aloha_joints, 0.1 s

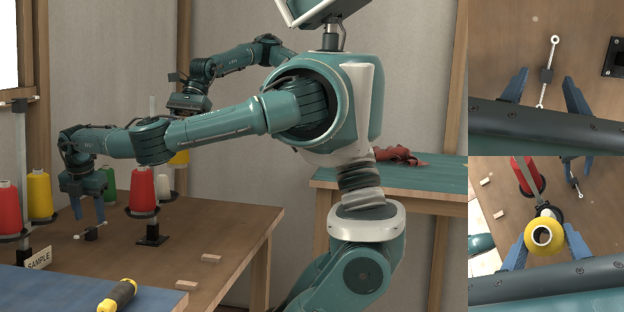R joints 110 44 -107 119 -76 45 -5, 417 -40 247, 14 56 -81, 97 -26 -1, 54. L joints 73 22 -81 56 89 -76 -65, 583 122 60, -4 -26 -97, -99 11 1, 55. Torso joints 353. Base. Camera -166 1551 550, 25 -95 -20, -96 -27 4
[1.269, 0.380, -1.420, 0.978, 1.561, -1.335, -1.128, 0.50, 1.917, 0.771, -1.875, 2.071, -1.320, 0.788, -0.085, 0.49, 0.353, 0.000, 0.000, 0.000]

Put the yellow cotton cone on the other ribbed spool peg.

[1.268, 0.382, -1.420, 0.980, 1.559, -1.332, -1.126, 0.50, 1.909, 0.732, -1.873, 2.048, -1.331, 0.779, -0.068, 0.40, 0.353, 0.000, 0.000, 0.000]
